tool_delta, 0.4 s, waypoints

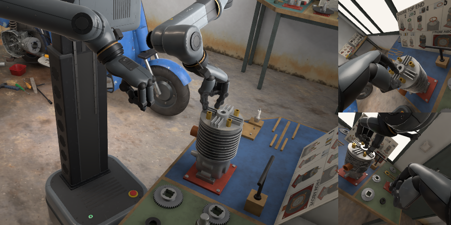R -28 460 714, 12 99 -6, 88 -14 -46, 0, tips 24 44 81, 23 47 124, 6 44 75, -13 41 67. L 159 490 803, 1 100 1, -85 1 -53, 7, tips 17 -29 124, 25 -63 125, 6 -43 75, -13 -40 67. Base. Camera 755, 5 55 83, 100 -9 0

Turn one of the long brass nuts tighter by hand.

R500500500t499500499i500499500m500499500r500500500 L501504524499500504501t500500500i500500500m500500499r500500500 B500500500
